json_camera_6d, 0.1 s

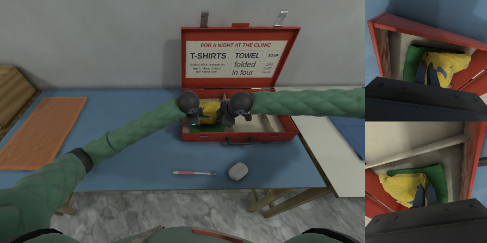R 180 -3 806, -22 33 92, -7 93 -35, 7. L 68 -6 805, 22 32 92, -9 -93 35, 7. Base. Head 0 50. Camera 683, 0 -64 -77
{"right": {"position": [0.180, -0.003, 0.806], "rotation": [0.971, 0.148, 0.185, -0.075, 0.933, -0.353], "gripper": 0.007}, "left": {"position": [0.068, -0.006, 0.805], "rotation": [-0.971, 0.156, 0.180, -0.085, -0.934, 0.348], "gripper": 0.007}, "base": [0.000, 0.000, 0.000], "head": [-0.001, 0.871]}

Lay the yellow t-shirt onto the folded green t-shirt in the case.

{"right": {"position": [0.181, -0.003, 0.805], "rotation": [0.971, 0.149, 0.186, -0.076, 0.934, -0.350], "gripper": 0.004}, "left": {"position": [0.069, -0.007, 0.804], "rotation": [-0.971, 0.156, 0.180, -0.085, -0.934, 0.346], "gripper": 0.004}, "base": [0.000, 0.000, 0.000], "head": [-0.001, 0.871]}
